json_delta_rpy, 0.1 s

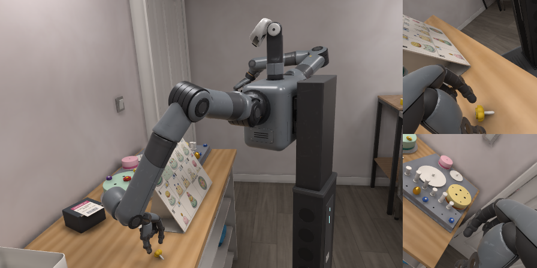R 458 -458 322, -1 0 -100, 90 43 -1, 22, tips 17 20 124, 26 73 125, 6 43 75, -13 40 67. L 230 561 64, -9 3 -100, -23 97 5, 23, tips 17 -19 124, 26 -73 125, 6 -44 75, -13 -40 66. Base. Camera -424 1126 671, 58 -76 -29, -81 -58 -8

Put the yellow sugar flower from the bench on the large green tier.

{"right": {"grip": 0.24}, "left": {"position": {"x": 5.9, "y": -2.9, "z": -1.1}, "rotation": {"roll": -0.5, "pitch": 5.6, "yaw": -0.8}}}
